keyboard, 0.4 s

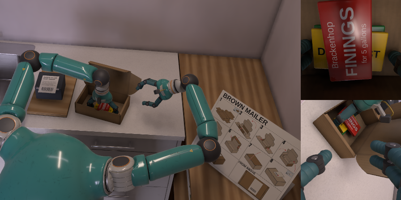R 78 1181 1257, -77 59 24, -36 -71 60, 53, tips 0 -35 146, 12 34 147, -12 34 146. L -94 1317 1277, 4 99 14, 95 0 -31, 107, tips 0 62 146, 12 -61 147, -12 -63 145. Base. Camera 2246, 6 69 72, 100 -9 0

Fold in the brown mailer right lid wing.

R> d31 f14 w32 k21 e16 j6 L> x2
